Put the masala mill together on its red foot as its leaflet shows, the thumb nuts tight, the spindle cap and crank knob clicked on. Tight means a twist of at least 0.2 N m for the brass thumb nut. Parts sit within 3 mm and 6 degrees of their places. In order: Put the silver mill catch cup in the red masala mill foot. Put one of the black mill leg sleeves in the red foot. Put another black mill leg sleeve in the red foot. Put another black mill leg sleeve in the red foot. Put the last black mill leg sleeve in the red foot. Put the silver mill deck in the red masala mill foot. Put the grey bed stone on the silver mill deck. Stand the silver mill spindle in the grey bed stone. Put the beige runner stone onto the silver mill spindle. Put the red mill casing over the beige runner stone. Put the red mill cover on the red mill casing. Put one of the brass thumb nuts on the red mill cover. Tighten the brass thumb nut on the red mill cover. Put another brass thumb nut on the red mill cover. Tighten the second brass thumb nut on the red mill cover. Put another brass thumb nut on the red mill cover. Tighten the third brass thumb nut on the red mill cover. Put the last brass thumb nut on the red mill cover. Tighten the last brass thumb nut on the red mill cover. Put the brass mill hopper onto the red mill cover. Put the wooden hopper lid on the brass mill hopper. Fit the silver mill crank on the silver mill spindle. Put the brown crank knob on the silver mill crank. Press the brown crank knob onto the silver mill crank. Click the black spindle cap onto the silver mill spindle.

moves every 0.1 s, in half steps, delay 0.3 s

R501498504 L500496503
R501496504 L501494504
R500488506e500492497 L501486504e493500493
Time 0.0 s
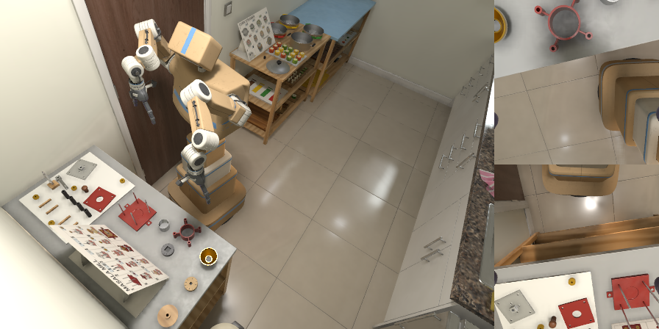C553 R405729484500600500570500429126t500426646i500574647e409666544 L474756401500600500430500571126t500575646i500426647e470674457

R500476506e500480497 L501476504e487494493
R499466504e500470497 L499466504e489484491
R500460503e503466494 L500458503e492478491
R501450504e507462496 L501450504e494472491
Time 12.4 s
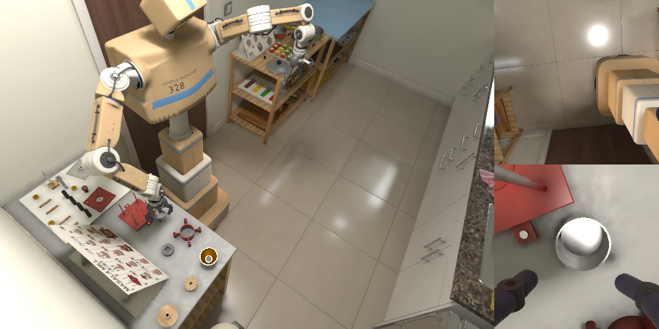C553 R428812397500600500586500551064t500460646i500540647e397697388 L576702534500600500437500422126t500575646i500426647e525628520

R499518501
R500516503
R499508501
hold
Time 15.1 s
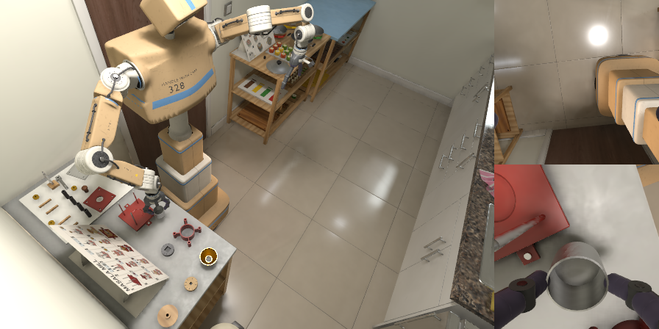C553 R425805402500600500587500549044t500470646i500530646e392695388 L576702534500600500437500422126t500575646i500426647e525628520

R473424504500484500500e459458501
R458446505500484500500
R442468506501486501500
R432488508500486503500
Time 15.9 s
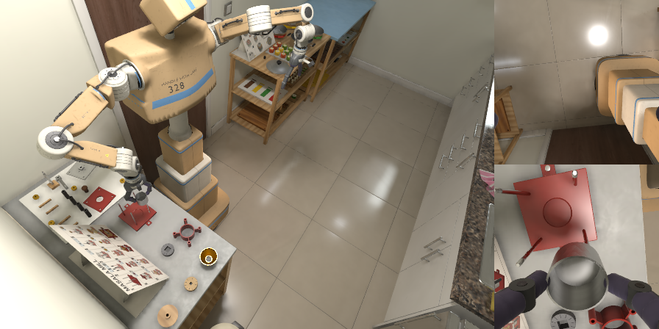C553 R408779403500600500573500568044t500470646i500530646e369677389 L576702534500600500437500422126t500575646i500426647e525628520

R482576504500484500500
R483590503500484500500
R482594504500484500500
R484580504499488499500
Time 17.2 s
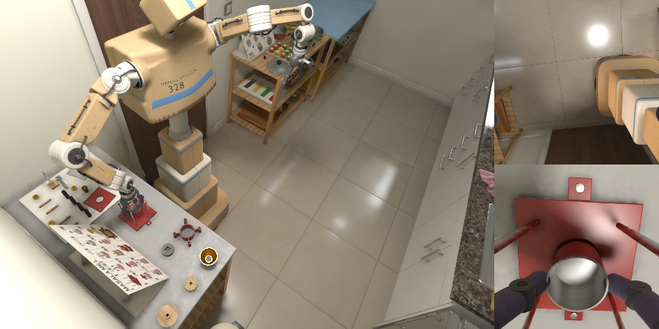C553 R397812404500600500556500583044t500470646i500530646e372692391 L576702534500600500437500422126t500575646i500426647e525628520

R500506503
R500506503
R500504503
R499504504
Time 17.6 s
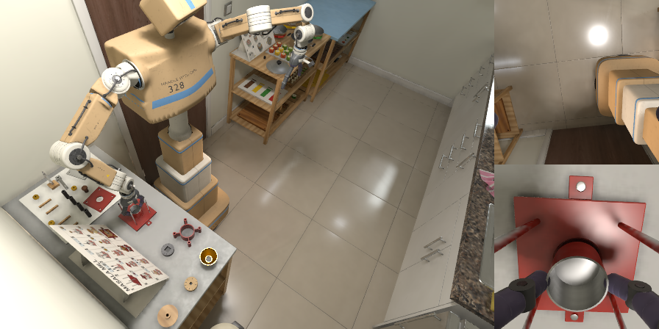C553 R397814404500600500556500583044t500470646i500530646e373693391 L576702534500600500437500422126t500575646i500426647e525628520

R499506504
hold
R500496503
hold
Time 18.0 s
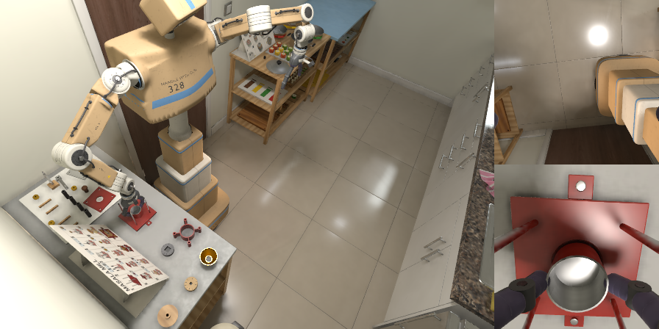C553 R397815404500600500556500583044t500470646i500530646e374695391 L576702534500600500437500422126t500575646i500426647e525628520

hold
hold
hold
hold
R501498501501500501500
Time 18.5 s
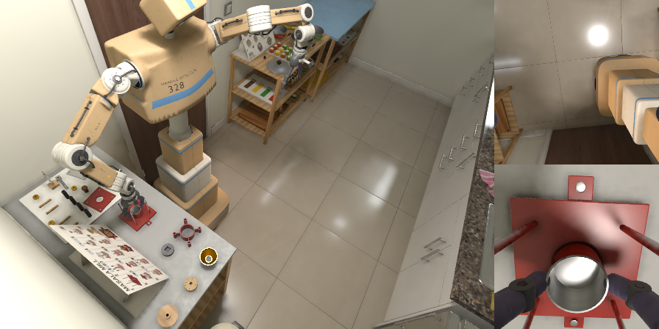C553 R397815404500600500556500583044t500470646i500530646e374695391 L576702534500600500437500422126t500575646i500426647e525628520

R501500501504500507500
R501502501507500513500
R501502501
R500496503496500496500
R499496501494500491500
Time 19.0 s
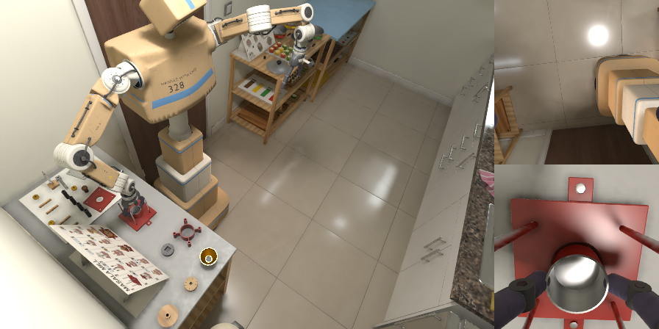C553 R397816404497600503556500583044t500470646i500530646e375695391 L576702534500600500437500422126t500575646i500426647e525628520

hold
hold
hold
hold
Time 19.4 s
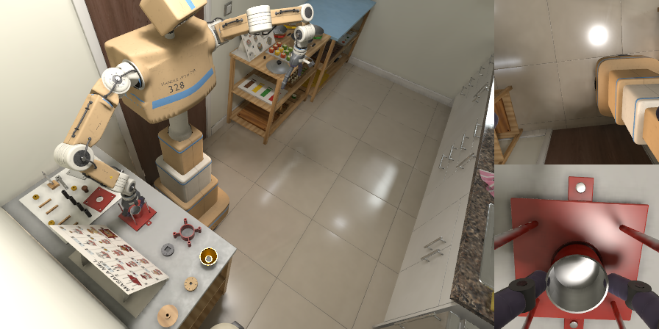C553 R397815404498600502556500583044t500470646i500530646e375695391 L576702534500600500437500422126t500575646i500426647e525628520

R500498503499500499500
R499498501
R497498500499500499500
R500498500
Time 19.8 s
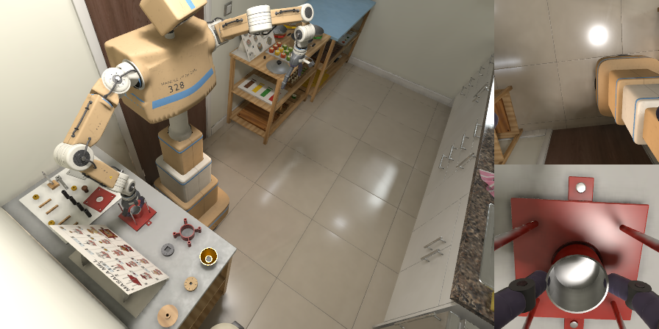C553 R397815404498600502556500583044t500470646i500530646e375695391 L576702534500600500437500422126t500575646i500426647e525628520

hold
R503498500
hold
R501498501
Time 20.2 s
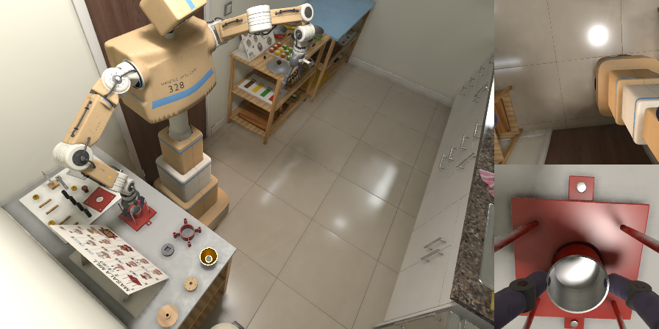C553 R397815404499600501556500583044t500470646i500530646e374695391 L576702534500600500437500422126t500575646i500426647e525628520

R501500504
R501498504
R500498506
hold
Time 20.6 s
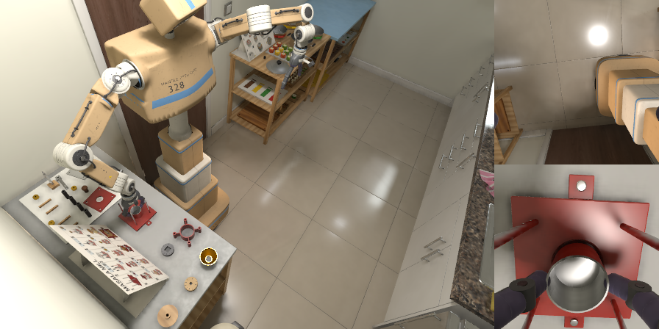C553 R397815404499600501556500583044t500470646i500530646e375695391 L576702534500600500437500422126t500575646i500426647e525628520

R499498504
R499498504
R497498503
hold
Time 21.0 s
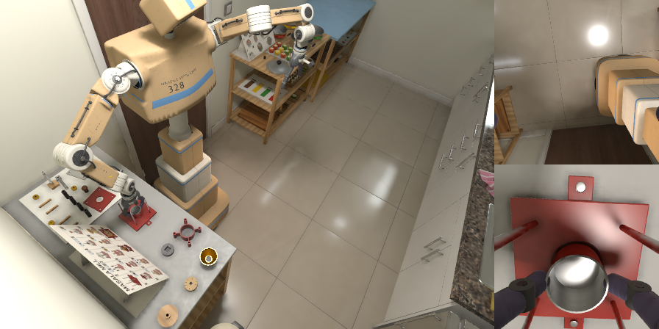C553 R397815404499600501556500583044t500470646i500530646e374695391 L576702534500600500437500422126t500575646i500426647e525628520

R499498501
hold
R500498500
hold
R501498501
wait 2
R500500503
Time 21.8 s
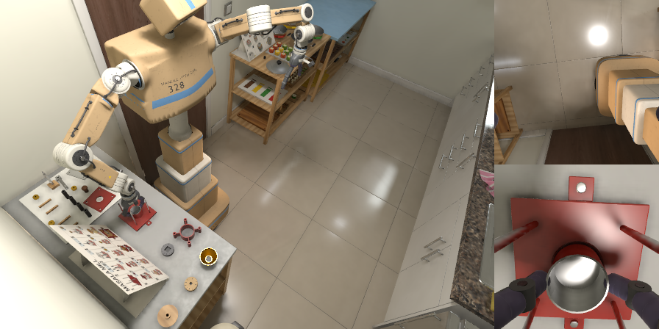C553 R397816404499600501556500583044t500470646i500530646e374695391 L576702534500600500437500422126t500575646i500426647e525628520

R499502504
R497502506
R500496503
hold
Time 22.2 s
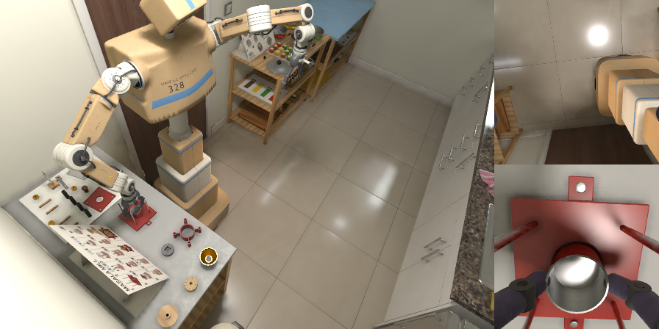C553 R397816404499600501556500583044t500470646i500530646e374695391 L576702534500600500437500422126t500575646i500426647e525628520

hold
hold
R500498503
hold
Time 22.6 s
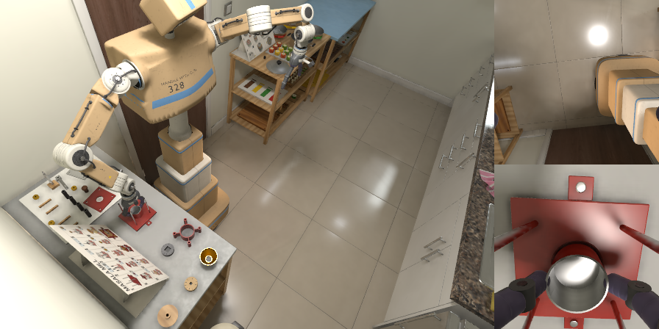C553 R397815404499600501556500583044t500470646i500530646e374695391 L576702534500600500437500422126t500575646i500426647e525628520

hold
hold
R500496503
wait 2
R501496501504500507500
R501496501508500511500
R501496501506500509500
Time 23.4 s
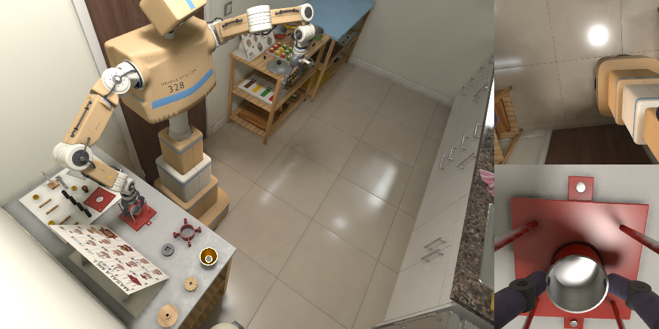C553 R397815404499600501556500583044t500470646i500530646e374695391 L576702534500600500437500422126t500575646i500426647e525628520

R500496503501500504500
hold
hold
hold
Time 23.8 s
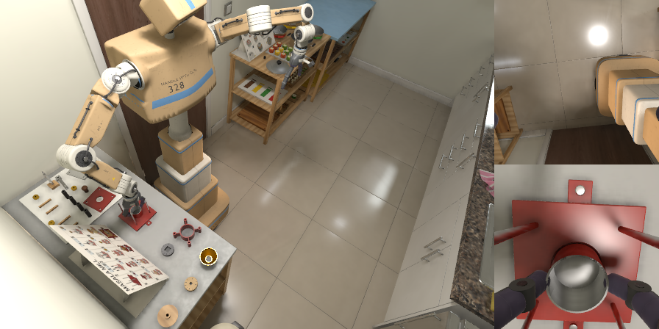C553 R397815404494600505556500583044t500470646i500530646e377696391 L576702534500600500437500422126t500575646i500426647e525628520

hold
R500500503
R500504503
R500504503
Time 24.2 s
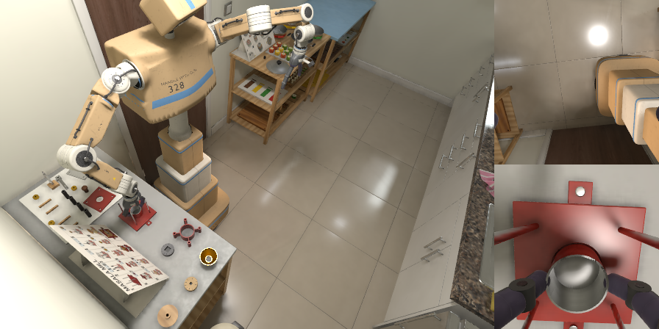C553 R397815404493600505556500583044t500470646i500530646e377696391 L576702534500600500437500422126t500575646i500426647e525628520

hold
R500496503
hold
hold
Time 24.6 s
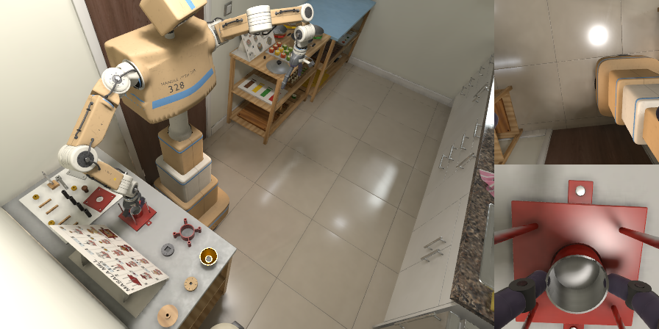C553 R397816404493600505556500583044t500470646i500530646e378696391 L576702534500600500437500422126t500575646i500426647e525628520

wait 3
Rt500505499i500493499
Rt500501500i500499500
Rt500498500i500502500
Rt500496500i500504500
Rt500490500i500509500
hold
Rt500495500
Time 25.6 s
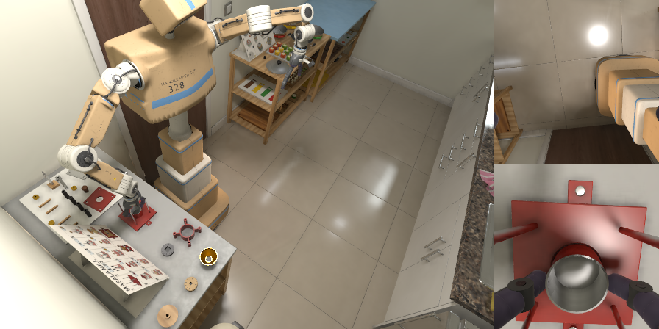C553 R397816404493600505556500583047t500468646i500532647e378696391 L576702534500600500437500422126t500575646i500426647e525628520

Ri500502500
hold
hold
R500474503t500512500i500488500
R499448501
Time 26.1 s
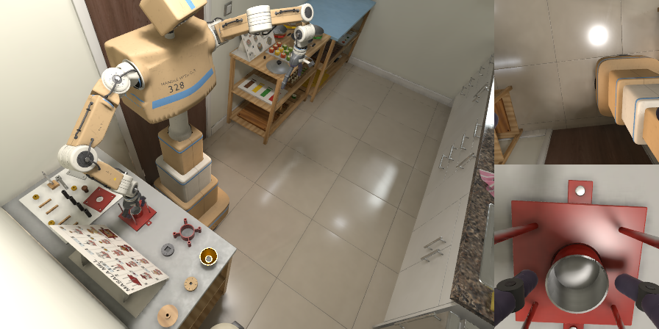C553 R397816404493600505556500583064t500460646i500540647e378696391 L576702534500600500437500422126t500575646i500426647e525628520

R499424501t500512500i500488500
R500410503t500502499i500497499
R500402503t500506499i500492498
R500404503t500501500i500498500
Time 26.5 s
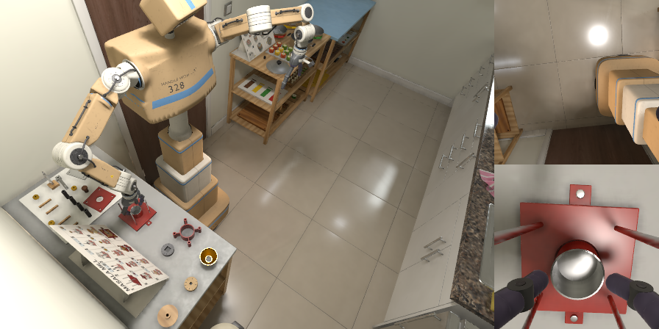C553 R397809404493600505556500583044t500470646i500530647e375693390 L576702534500600500437500422126t500575646i500426647e525628520

R499422501t500505499i500494499
R499442501t500501501i500499501
R500468503t500502500i500497500
R500488503t500498501i500502501
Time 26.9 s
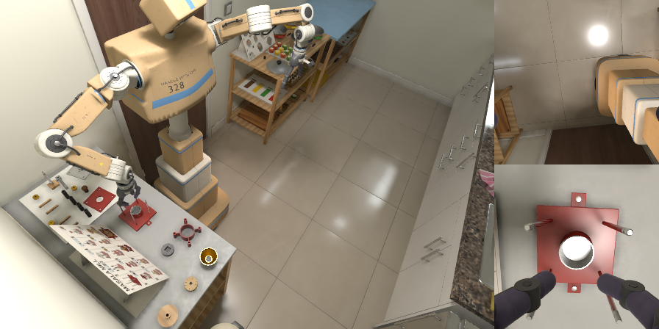C553 R397789404493600504556500583034t500475646i500525646e365681391 L576702534500600500437500422126t500575646i500426647e525628520

Rt500499500i500501500
hold
B500500499
B496501491
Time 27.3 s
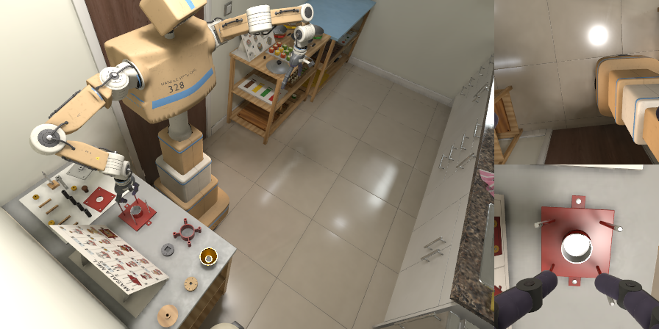C553 R397783404493600505556500583031t500476646i500523646e362678392 L576702534500600500437500422126t500575646i500426647e525628520

B490503476
B483505460
B477507446
B475508439
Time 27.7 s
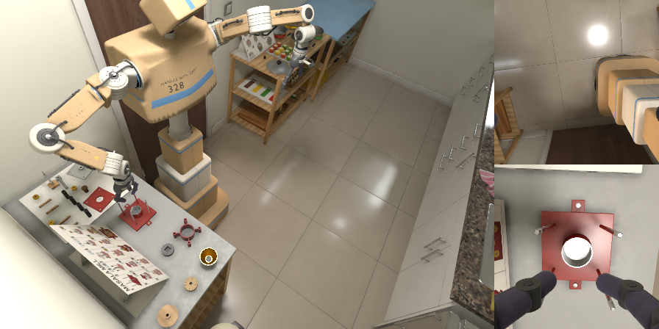C553 R395783405493600505558500582032t500475646i500524646e360678394 L576703532500600500436500424126t500575646i500426647e524628520

B473508434
B473508435
B476508444
B480506453
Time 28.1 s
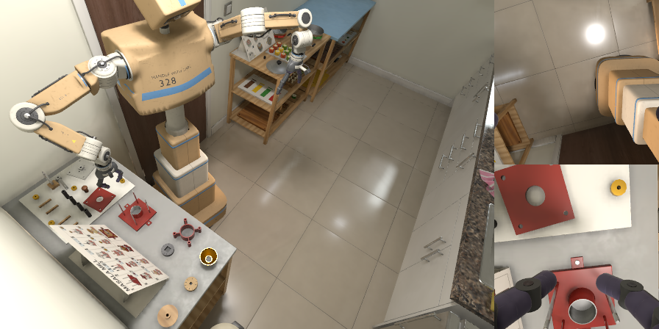C553 R370783424494600506571500571032t500475646i500524646e337678415 L571702518500600500424500435126t500575646i500426647e519628514

B487504468
B494502485
hold
hold
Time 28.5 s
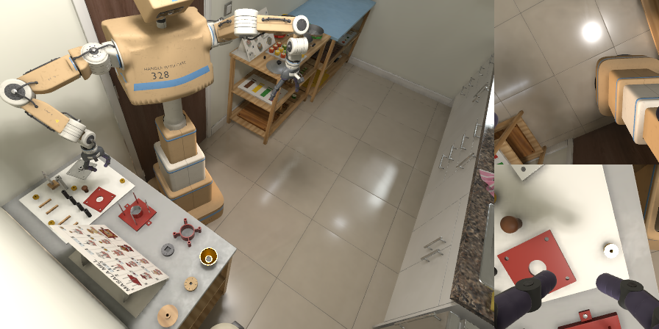C553 R352783443495600507581500559032t500475646i500524646e317678442 L565702505500600500414500448126t500575646i500426647e513628509

hold
hold
hold
hold
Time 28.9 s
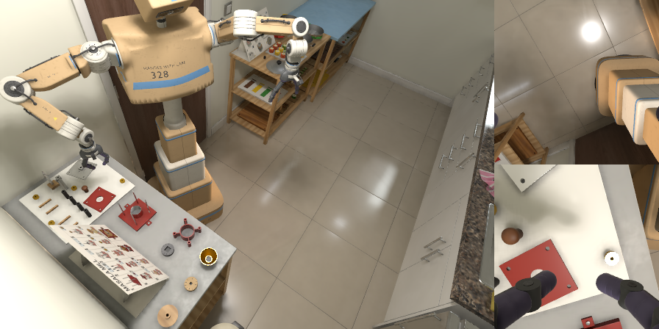C553 R351783444495600507582500557032t500475646i500524646e314678446 L564703503500600500414500450126t500575646i500426647e512628509

R500498503
hold
hold
R496504484499496499500
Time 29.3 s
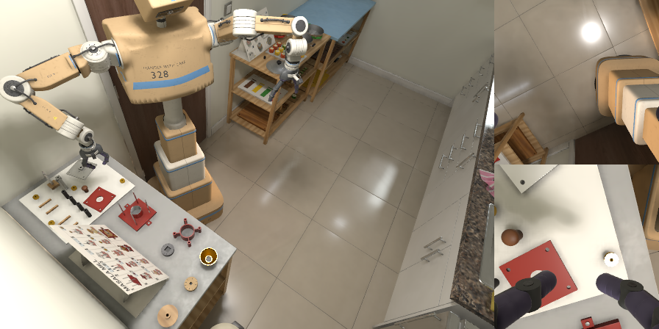C553 R351783445495600507582500557032t500475646i500524646e314678447 L564702503500600500414500450126t500575646i500426647e511628509

R492514463499492499500
R489524443499488499500
R487528426497484497500
R485532419494482497500
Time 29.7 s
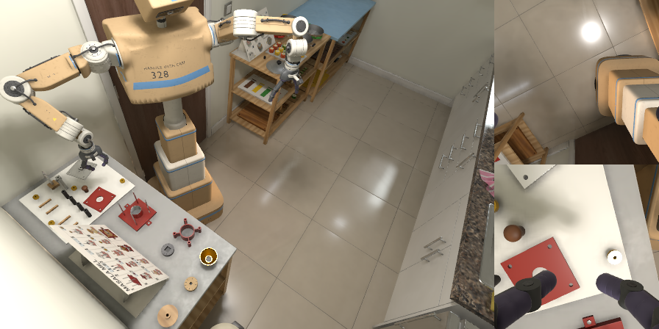C553 R350784442495600507581500559032t500475646i500524646e314678447 L564702503500600500414500449126t500575646i500426647e512628509

R484532418494480497500
R484532418494478497500
R484532415494478497500
R484532418494480497500
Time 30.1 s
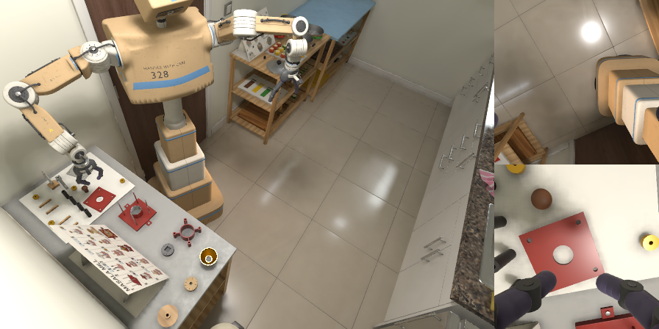C553 R347792425497600505573499569032t500475646i500524646e318680443 L564702503500600500414500450126t500575646i500426647e512628509

R485530425494484497500
R489524440496488499500
R492516457496492499500
R496506482
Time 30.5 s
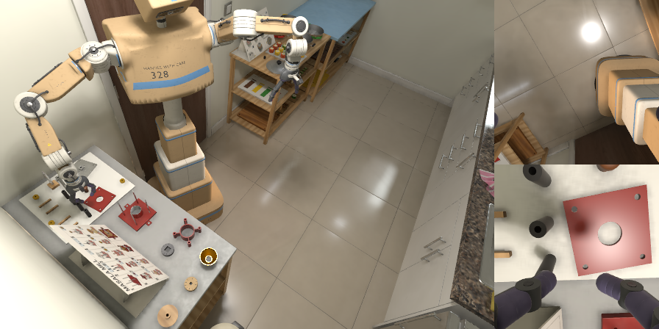C553 R343800407499600502561499579032t500475646i500524646e326686437 L564702503500600500414500449126t500575646i500426647e511628509

hold
R500496503499500501500
R500496503
hold
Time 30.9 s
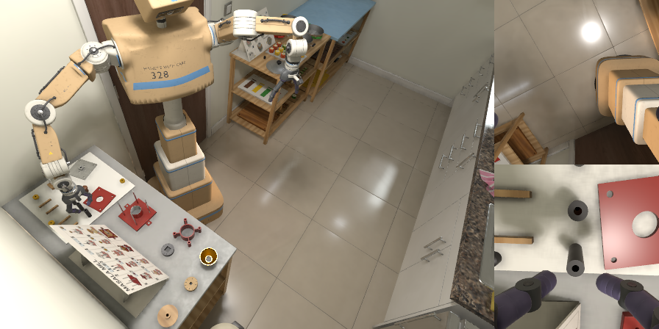C553 R342803398501600500557499582032t500475646i500524646e333691434 L564702503500600500414500449126t500575646i500426647e511628509

hold
hold
R500496506
hold
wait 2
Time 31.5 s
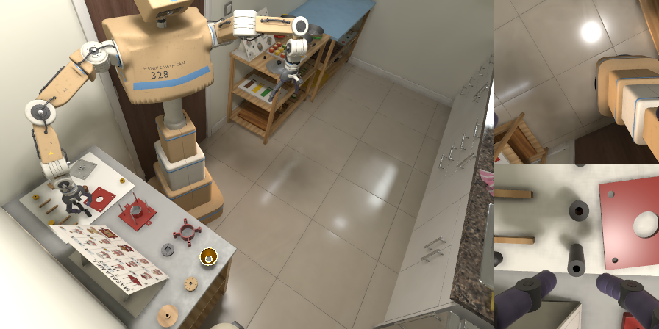C553 R342803398500600500557500582032t500475646i500524646e333691434 L564702503500600500414500449126t500575646i500426647e511628509

R500508503
R500522503
R500534503
R500540503
R503526503
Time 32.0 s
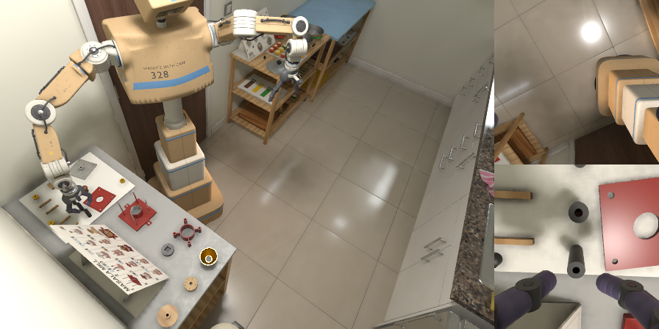C553 R342804399500600500557500582032t500475646i500524646e333692434 L564702503500600500414500449126t500575646i500426647e511628509

R501506504
hold
hold
Rt500504500i500496500
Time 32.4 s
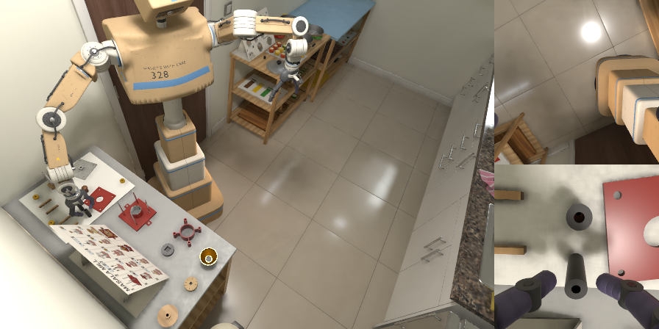C553 R342812398500600501557499582032t500475646i500524646e338698434 L564702503500600500414500449126t500575646i500426647e511628509

hold
Rt500504500
Rt500504500i500496500
Rt500504500i500496500
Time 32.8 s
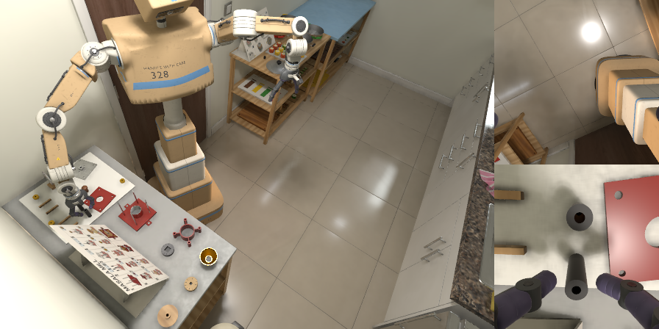C553 R342812399500600500557500582031t500476646i500523646e338698434 L564702503500600500414500449126t500575646i500426647e511628509

Rt500504500
Rt500504500i500496500
Rt500504500i500496500
Rt500499500i500499500
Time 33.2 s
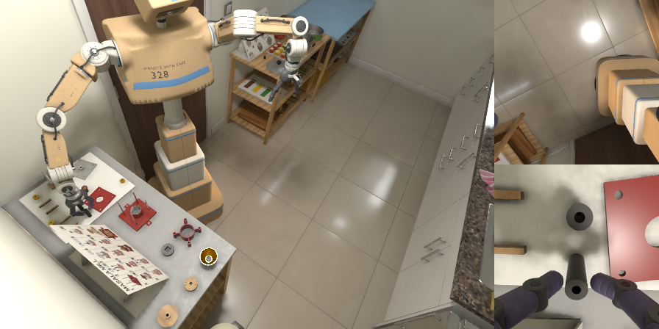C553 R342812399500600500557500582020t500482646i500518646e338698434 L564702503500600500414500449126t500575646i500426647e511628509

Rt500502499i500496499
Rt500506498i500491497
Rt500508497i500490496
Rt500509497i500489496
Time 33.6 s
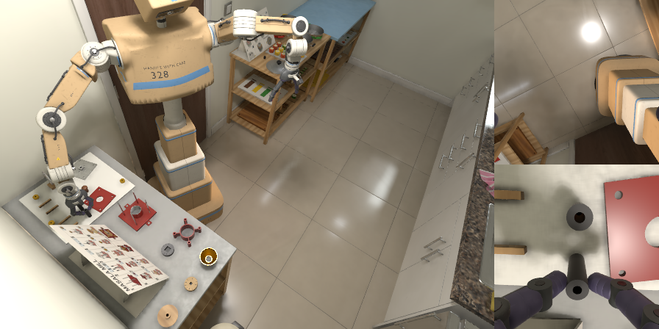C553 R342812399500600500557500582016t500484646i500516647e338698434 L564702503500600500414500449126t500575646i500426647e511628509

Ri500489496
hold
Rt500505499i500493498
Rt500503499i500495498
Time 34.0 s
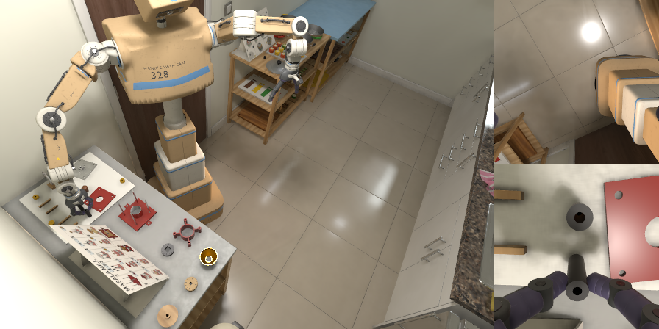C553 R342812399500600500557500582013t500486646i500515646e338698434 L564702503500600500414500449126t500575646i500426647e511628509

R503492503
R503478503i500495498
R503460503
R513446504
R528442506e486458491
